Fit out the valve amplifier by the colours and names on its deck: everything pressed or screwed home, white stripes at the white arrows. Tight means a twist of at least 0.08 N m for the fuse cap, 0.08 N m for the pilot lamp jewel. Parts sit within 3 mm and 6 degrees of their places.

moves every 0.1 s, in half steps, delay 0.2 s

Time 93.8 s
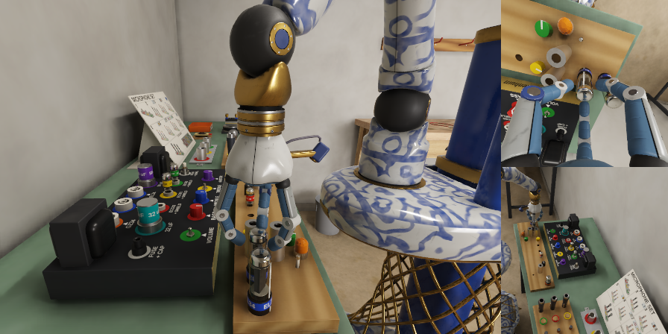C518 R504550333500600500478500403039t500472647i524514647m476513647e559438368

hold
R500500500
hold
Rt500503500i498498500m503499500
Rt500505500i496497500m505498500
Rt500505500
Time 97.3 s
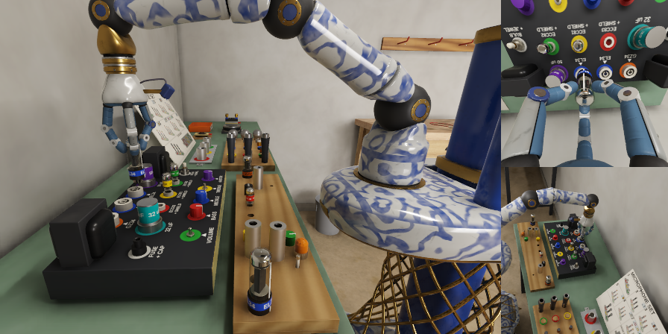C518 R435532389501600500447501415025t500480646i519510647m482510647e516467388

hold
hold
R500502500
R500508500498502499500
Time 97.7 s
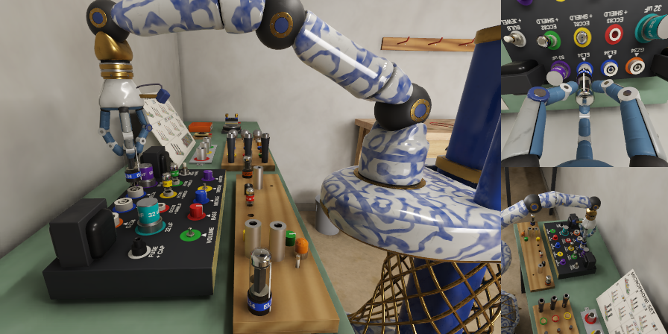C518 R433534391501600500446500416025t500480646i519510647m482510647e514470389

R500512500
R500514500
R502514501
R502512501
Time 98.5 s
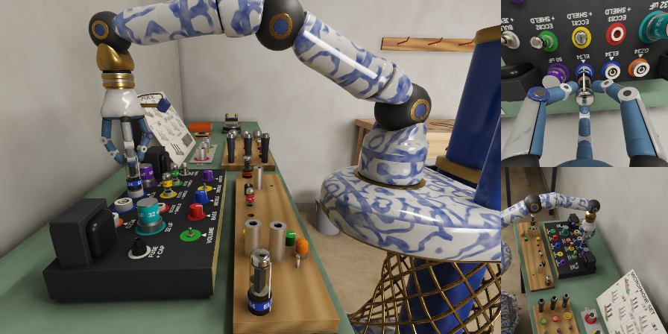C518 R433539391501600499445500416025t500480646i519510647m482510647e514470389

hold
Rt500508497i488494494m510493495
Rt500517492i478488487m520487488
Rt500525487i470483478m530482479
R500502500t500519491i477487485m524486485
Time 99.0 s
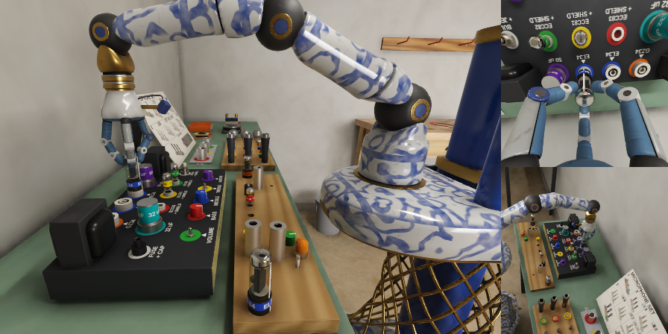C518 R433539391501600499445500416024t500480646i518510646m482510646e514470389

Rt500516492i479488487m522488487
R500502500t500517491i478487486m523487486
Rt500520489i475485483m526485483
R500504500t500522488i472484481m529484481
Rt500523487i471483479m530483479
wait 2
R500504500500496500500
R500504500500494500500
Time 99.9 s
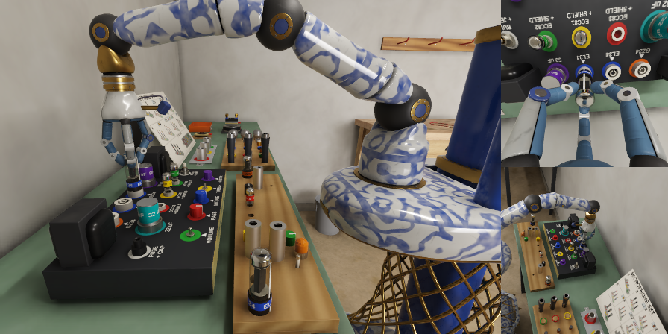C518 R433539391501600499445500416022t500482646i517510645m483509646e514470389

R500512500
R500520500
R500526500
R498532499
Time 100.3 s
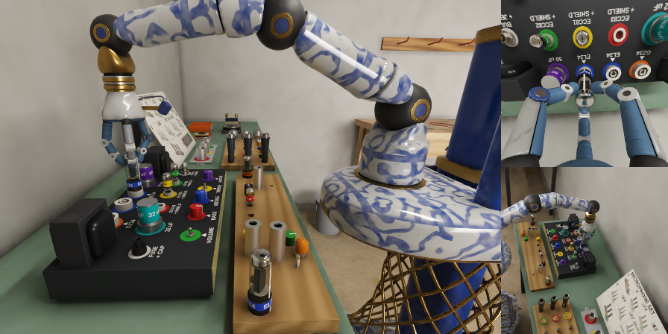C518 R433540391500600499448499415022t500482645i517510645m483509646e514470389

R498532499
R498532499499500497500
hold
hold
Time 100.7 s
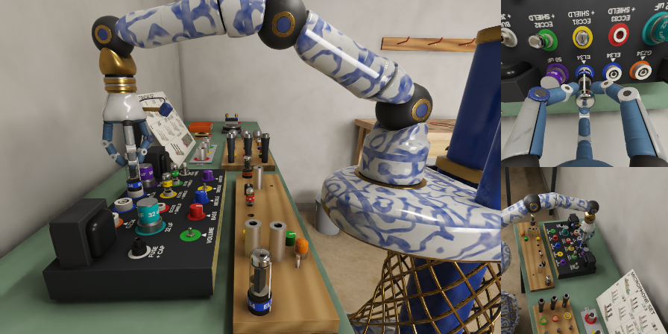C518 R434540391499600499448499415021t500482645i517510645m483509645e514470389

R498518499
R498508499
R498502499
R498496499
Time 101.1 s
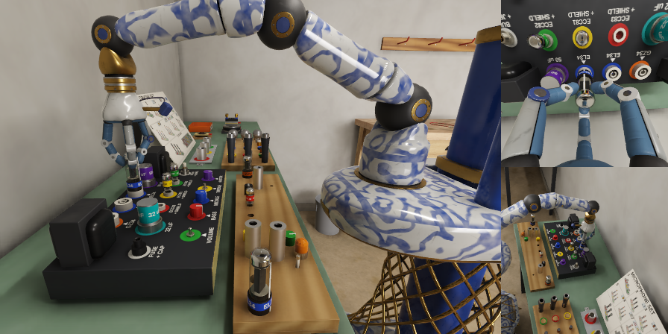C518 R433540391500600499448499415022t500482645i517510645m483509645e514470389

hold
R499496502
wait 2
Rt500513495i484491492m516491492
Rt500501500i499500500m501500500
R500498500t500499500i501500500m499500500
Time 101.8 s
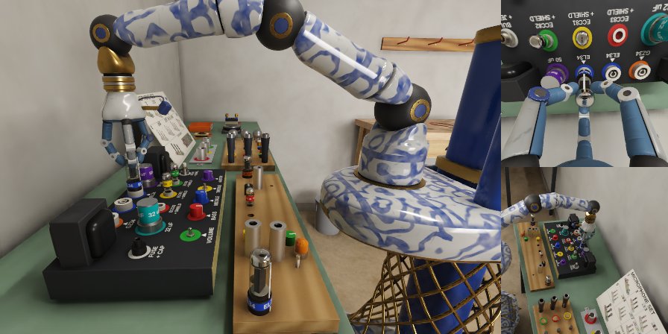C518 R433540391501600499448499415022t500482645i517510645m483509646e514470389

Rt500499499i501500499m499500499
Rt500499499i500500499m499500499
hold
hold
hold
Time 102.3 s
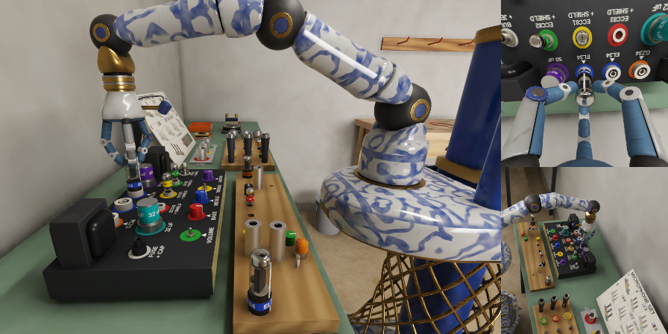C518 R433539391501600499448499415028t500479645i520511646m481510646e514470389

R500482500
R500464500
R504452501
R512452502
R539468502t500499501i501501501m499501501
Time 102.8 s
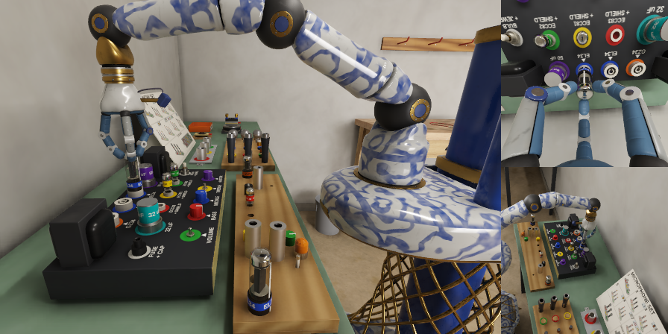C518 R433534391500600499448499415028t500479645i519511646m481510646e514470390

R570486504t500498501m499502501e562416478
R601496508t500497501m498502501
R619500509502502501500i501501500
R627502510
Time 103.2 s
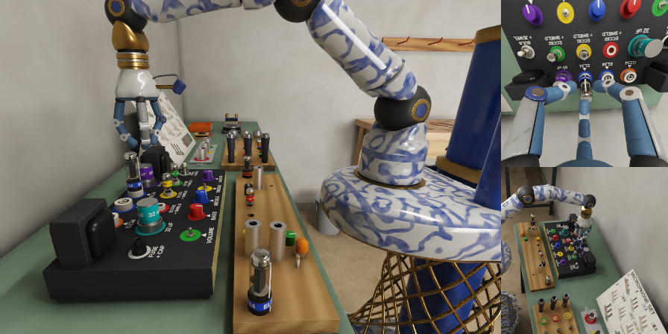C518 R444529391500600499448499415030t500477646i520512646m480511646e522458388

R630510509501502498500
R628534508
R625562509
R621582510
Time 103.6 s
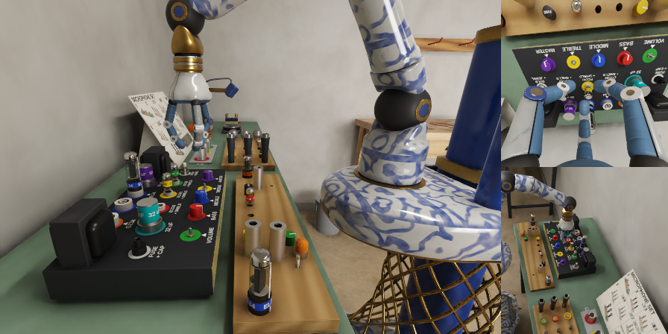C518 R471531394499600499446498416032t500476646i521512646m479512647e545438388

R611588507503502499500
R582572506
R551548504
R525524502
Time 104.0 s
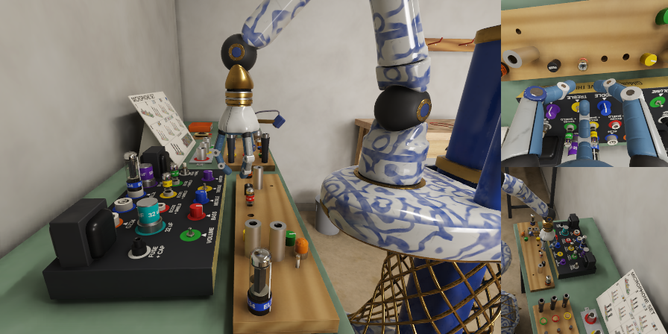C518 R496548396499600500445499416033t500476646i521512646m479512647e557432391

R508506501
hold
hold
R500508500501500498500
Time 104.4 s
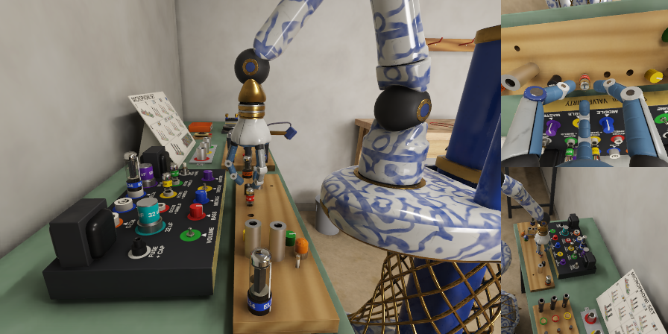C518 R501553396499600500446500416033t500476646i521512646m479512647e558431392

R500518500e483508486
R498526499
R500530500
R500526500
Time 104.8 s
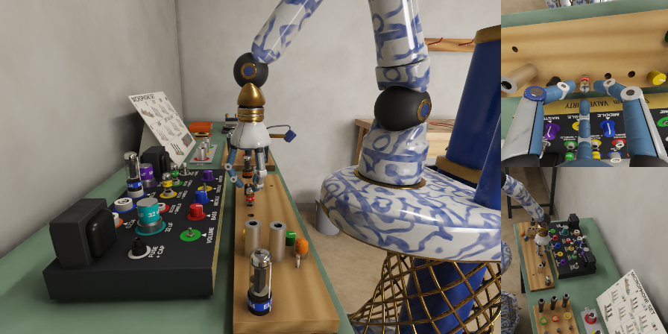C518 R501555396500600500446501416033t500476646i521512646m479512647e556432390

R500518500
R500510500
hold
R500500500
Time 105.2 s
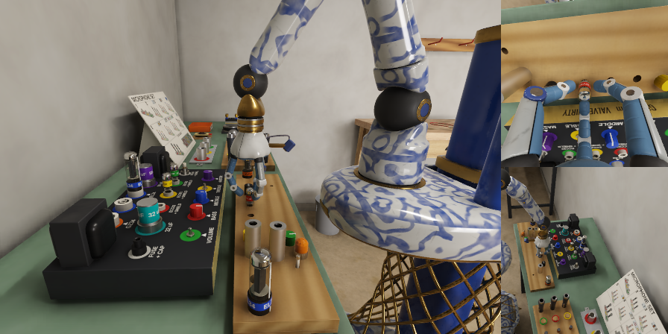C518 R501561396500600500445501416033t500476646i521512646m479512647e552435389

hold
Rt500503500i498499500m502499500
Rt500505500i496498500m504498500
Rm504498500
Rt500505500i496498500m504498500
Rt500505500i496498500m504497500
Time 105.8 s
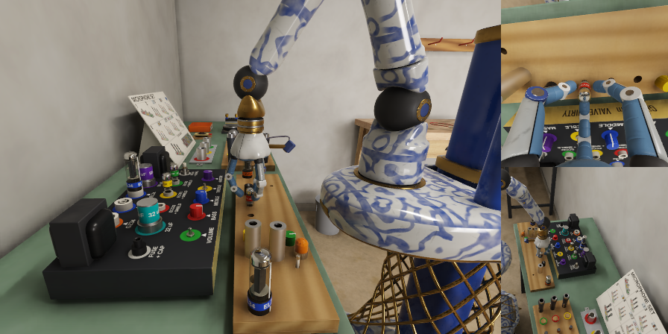C518 R501561396500600500446500416027t500479646i519511646m481511647e552435389

Rt500505500i496498500m504497500
Rt500505500i496497500m505497500
Rt500501499i499499499m502499499
Rt500503498i497498498m504498497
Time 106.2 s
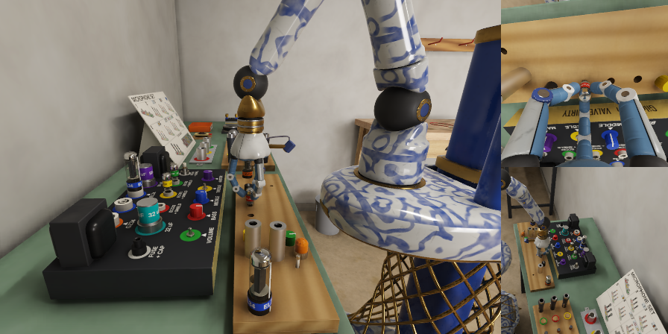C518 R501561396500600500446500416018t500484647i515509647m484509647e552435389

hold
Rt500503499m504498498
hold
hold
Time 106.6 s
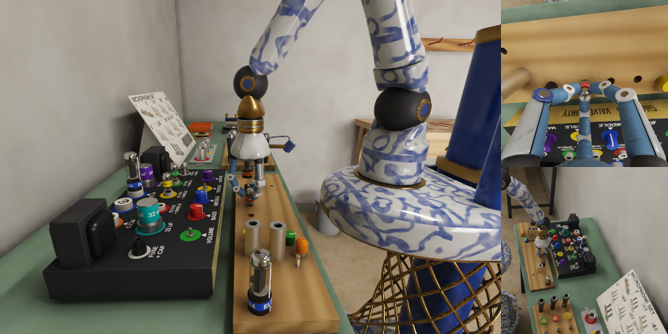C518 R501561396500600500446500416017t500484646i515509646m485509646e552435389

R500486500
R498468499
R491444495
R476424490
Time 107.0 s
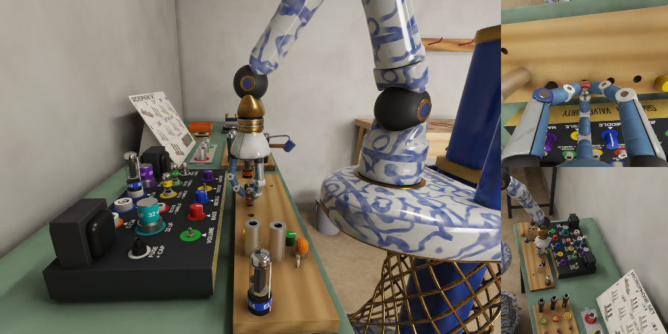C518 R501559396500600500446500416018t500484647i515509646m485509646e554433389

R451426478
R425440467
R405464456
R398486452
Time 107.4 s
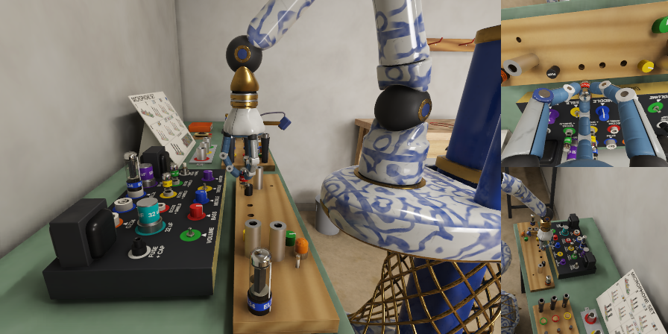C518 R493544392500600500445500416018t500484647i515509646m485509646e557432389

R393498453
R392504452e422558462
R399510454
R411516458
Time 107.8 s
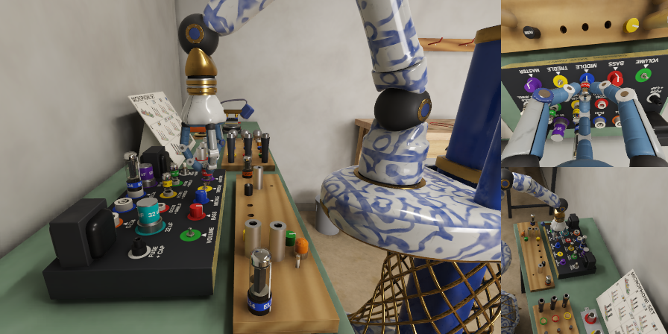C518 R471540382501600501446501416018t500484647i515509646m485509646e541442382

R434524470
R459528483m503497499
R482520490
hold
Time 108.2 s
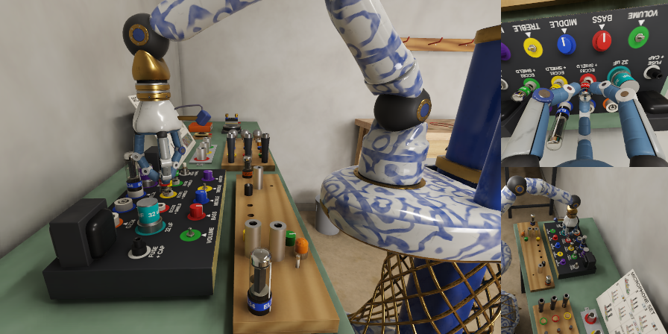C518 R455543375501600501446501416018t500484647i515509646m485509646e531452378

hold
hold
R500504500
R502510501
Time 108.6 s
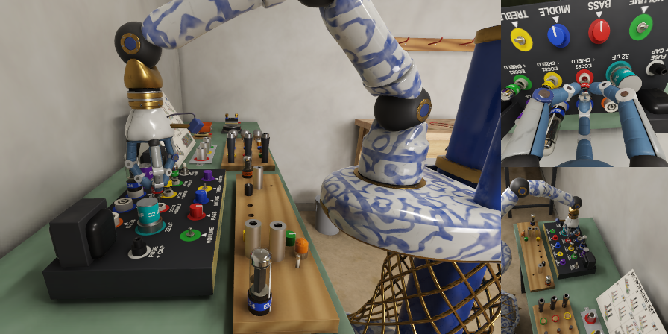C518 R453546373501600500446500416018t500484647i515509646m485508647e529454378

R501514503
R499514502
R500508500
hold
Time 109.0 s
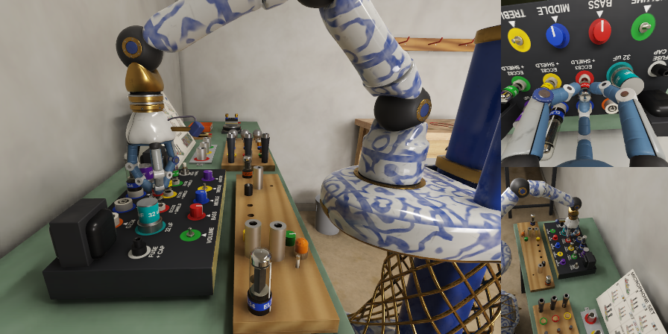C518 R453548374500600500446500416018t500484647i515509646m485508647e529455377

hold
hold
Rt500508496i491495496m510494495
Rt500516492i481490489m520489488
R500504500t500523487i473485481m528484480
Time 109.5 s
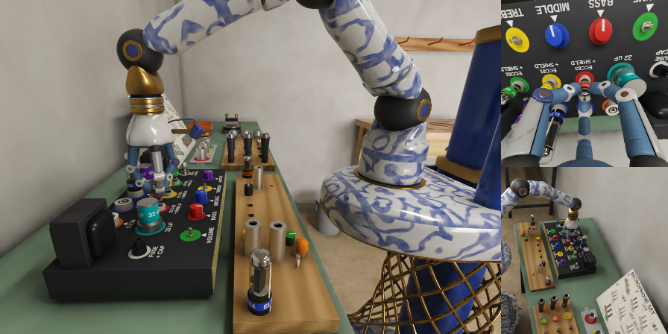C518 R453548374500600500446500416017t500484647i515509646m485508647e528455377

Rt500522487
hold
hold
R500504500m528484480
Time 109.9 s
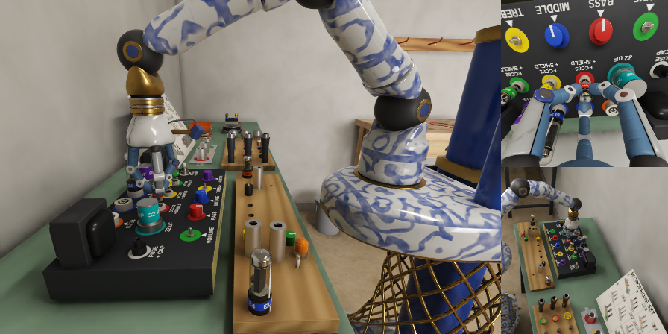C518 R453549374500600500446500416014t500487646i513509645m486508646e528455377

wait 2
R500504500
R500510500
R500516500
R500520500
R500524500500500500500
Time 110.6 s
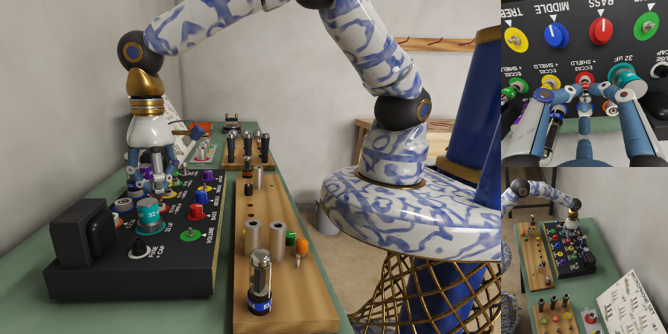C518 R453549374500600500446500416014t500487645i513509645m486508646e528455377

R500528500
R500528500
R498528499
hold
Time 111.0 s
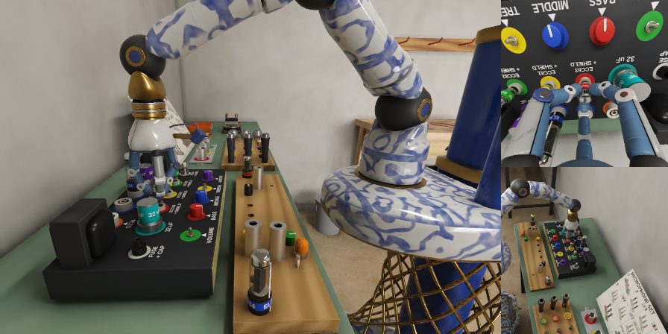C518 R453551374499600500446499416014t500487645i513508645m486507645e528455377

hold
R498514499t500511495i486492493m515492492
R498504499t500501500i499500500m501500500
R498502499t500499500i501500500m499500500
Rt500499500i501501500m499501500
Rt500499499
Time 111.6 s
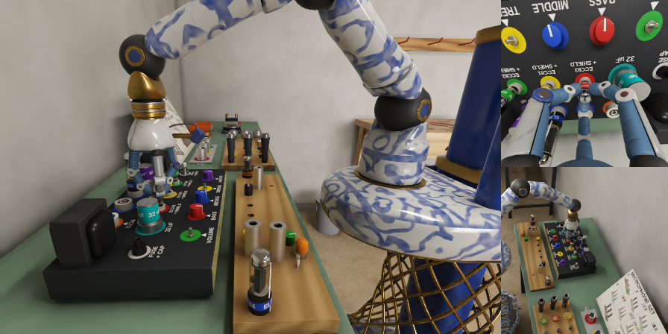C518 R453550374500600500446500416016t500485646i514509645m485507646e528455377

hold
hold
hold
Ri499500499
hold
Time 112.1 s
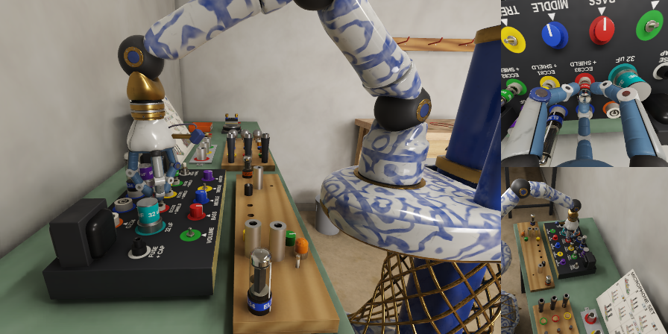C518 R453551374500600500446500416019t500483645i515509645m484508646e528455377

hold
R500484500t500494500i505503500m495503500
R500464500t500490500i508505500m493504500
R504446499500502500500t500491501i508504501m494504501
R510442495500506500500t500496501i504502501
R532460485500514500500i501500501
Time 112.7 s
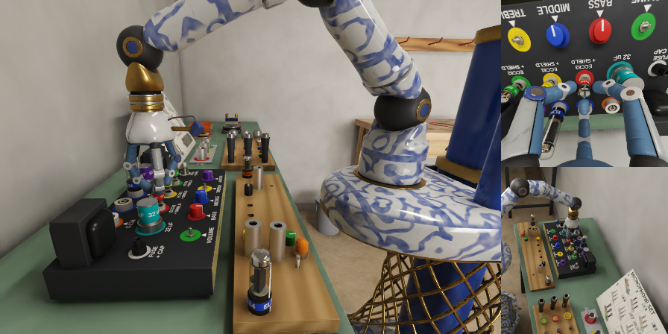C518 R453546374500600500445500416032t500476645i521513645m480511646e529454378

R559482475500526500500m499501500e549466480
R584494462500540500500
R602498453501548498500
R611500450501550498500
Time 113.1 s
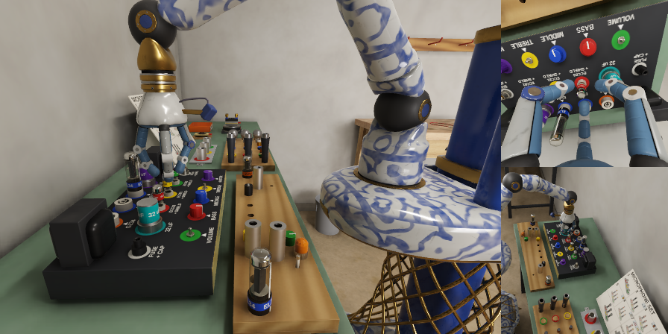C518 R465538368499600500430499429037t500474646i523513646m477513647e541445375

R613500451501552498500
R615500449501554498500
R611504450501552498500
R607524451501550498500
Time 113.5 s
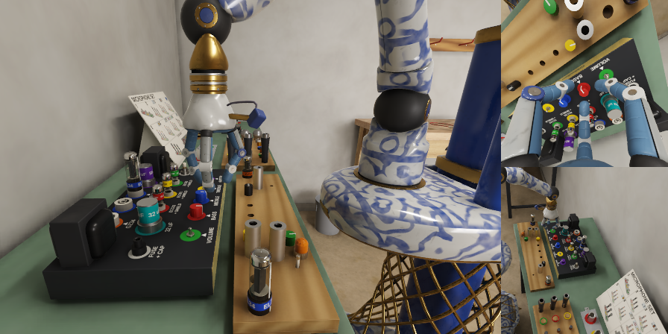C518 R486538359499600500410499456037t500474646i523513646m477513647e555437374

R597542456501544498500
R571546469501532498500
R544538481500520500500e513502481
R520522490498510499500
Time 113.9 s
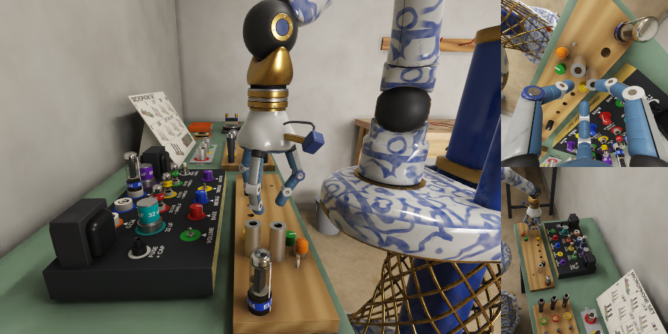C518 R510546348500600500400500492037t500474646i523513646m477513647e569433374

hold
R499500502
hold
R500500500
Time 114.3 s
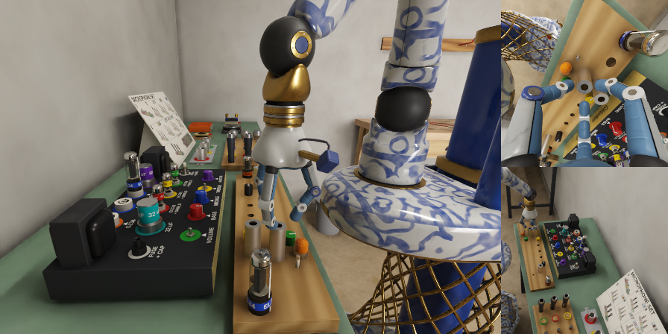C518 R512549347500600500400500496037t500474646i523513646m477513647e569433373

R500506500
R500512500
R500518500
R500522500
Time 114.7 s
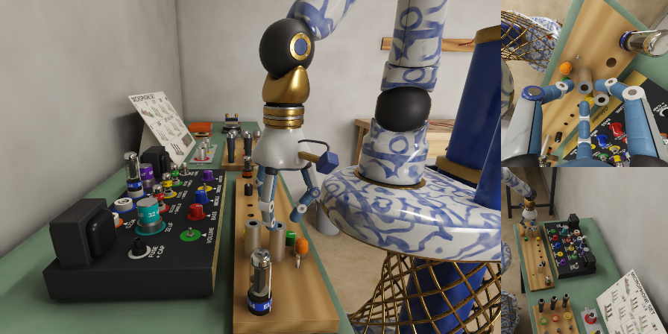C518 R512550347500600500400500496037t500474646i523513646m477513647e569433372

R500520500
R500516500
hold
hold
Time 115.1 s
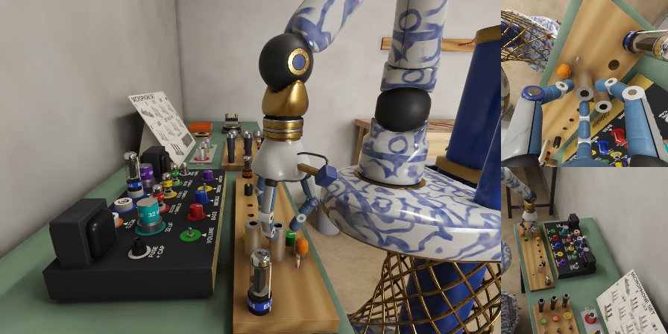C518 R513554347500600500400500496037t500474646i523513646m477513647e567434370

hold
Rt500504500i497498500m504498500
hold
Rt500504500i497498500m504498500
Rt500504500i497498500m504498500
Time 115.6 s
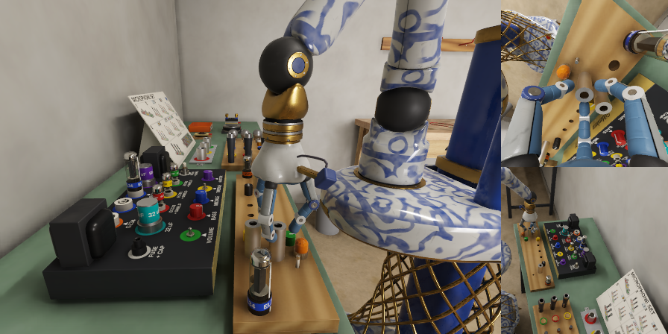C518 R512555347500600500400500496035t500475646i522513646m478513647e567435369

Rt500504500i497498500m504498500
Rt500504500i496498500m504497500
Rt500501500i499500500m501499499
Rt500502499i497498499m504497498
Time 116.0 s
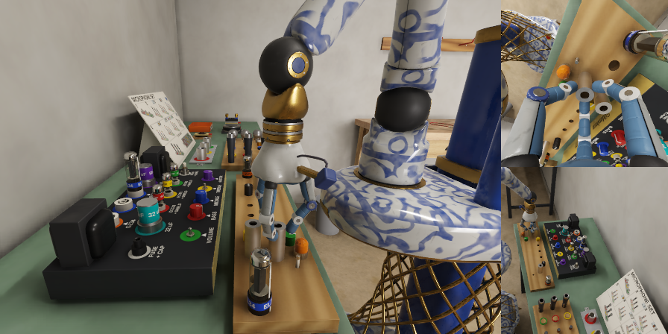C518 R512555347500600500400500496026t500479647i519511646m482511647e567435369

Ri497498498
hold
hold
R500482500
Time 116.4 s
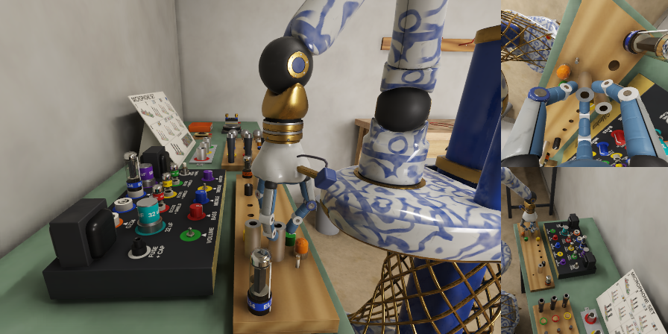C518 R512554347500600500400500496025t500480647i518510646m482510647e567435369

R500460500
R499432502
R497412501
R483410507
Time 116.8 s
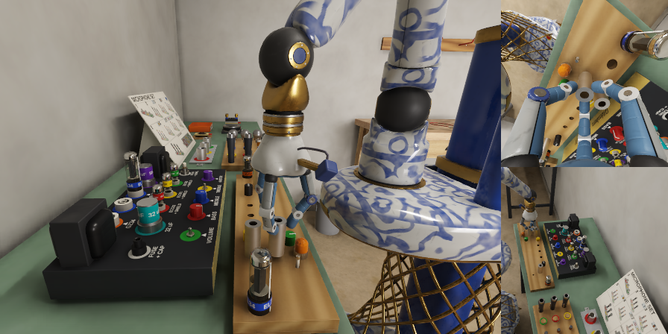C518 R512550347500600499400500496025t500480647i518510646m482510647e568433372

R461418517503502499500
R429444531
R401474545
R384492553e434532457
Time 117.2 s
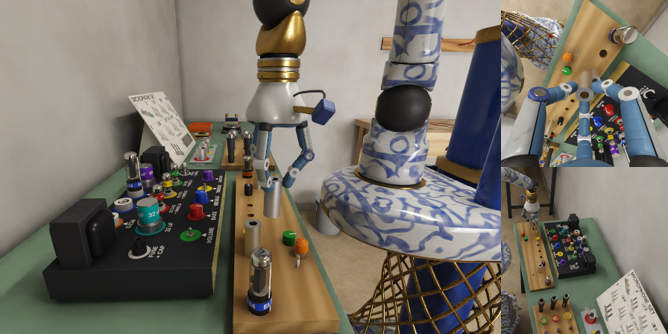C518 R509532348500600500400500497025t500479647i518510646m482510647e572430381

R379498555e423540460
R379502555e414544474
R378502557e408550487
R383502554e408556497
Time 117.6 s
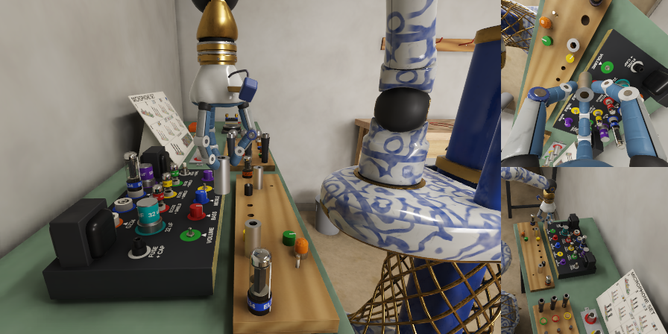C518 R485528359501600500400501497025t500479647i518510646m482510647e559436373

R391502551t500503499i498499500e412558505
R421508535
R448512523
R475508511
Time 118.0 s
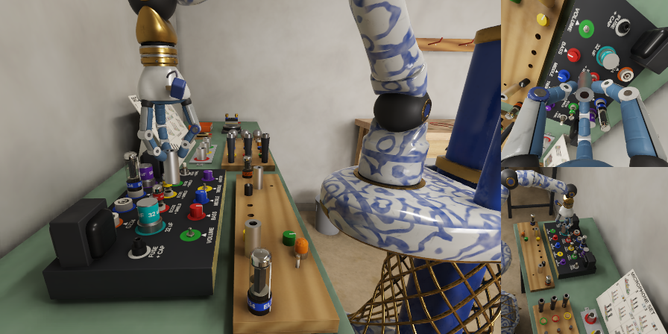C518 R458528372501600501400501497025t500480647i518510646m482510647e536450372

hold
hold
R500500500499500502500
R500500500
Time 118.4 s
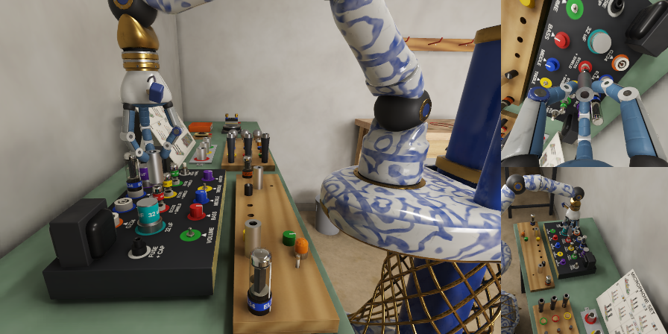C518 R453530374501600500400501497025t500480647i518510647m483510647e533452373

hold
hold
R502502501498500499500
R502506501496500501500
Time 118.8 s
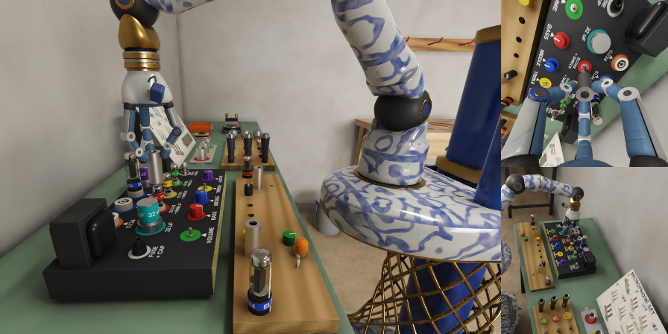C518 R453530374500600500400500497025t500480647i518510647m483510647e533452373

R500510500496500501500
R500514500498500499500
R500522500i498498499m503498499
R500530500
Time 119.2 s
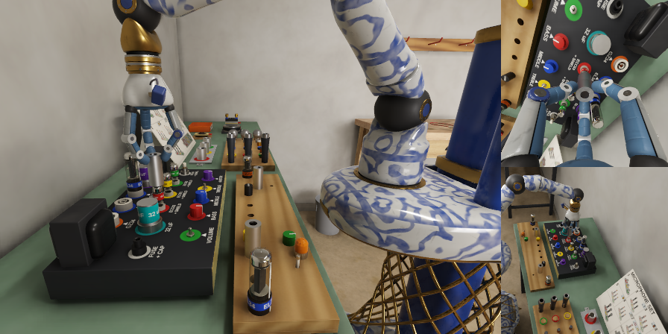C518 R453532373500600498400500497025t500480647i518510647m483510647e533452374

R499542502
R499548502
R500544500
R503534499
